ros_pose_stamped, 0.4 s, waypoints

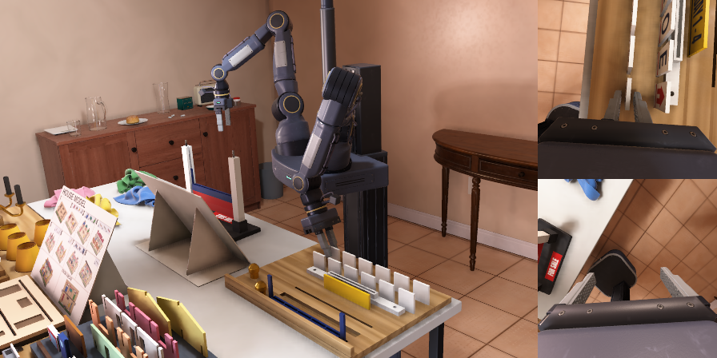R 269 -411 297, 0 0 -100, -52 -85 0, 110. L 216 459 51, -13 42 -90, 95 30 1, 20. Base. Camera 865 1778 737, -32 -90 -29, -93 35 -7
right_pose: {position: {x: 0.2691, y: -0.4110, z: 0.2974}, orientation: {x: 0.962, y: -0.273, z: 0.000, w: 0.001}}
right_gripper: {position: 0.1100}
left_pose: {position: {x: 0.2159, y: 0.4594, z: 0.0510}, orientation: {x: -0.576, y: -0.786, z: -0.135, w: 0.179}}
left_gripper: {position: 0.0200}
base: {forward: 0.0000, left: 0.0000, turn_left: 0.000}

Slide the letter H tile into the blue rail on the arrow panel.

right_pose: {position: {x: 0.2692, y: -0.4107, z: 0.2976}, orientation: {x: 0.962, y: -0.273, z: 0.001, w: 0.000}}
left_pose: {position: {x: 0.2158, y: 0.4593, z: 0.0511}, orientation: {x: -0.576, y: -0.786, z: -0.135, w: 0.178}}
left_gripper: {position: 0.0000}
base: {forward: 0.0002, left: 0.0001, turn_left: 0.000}
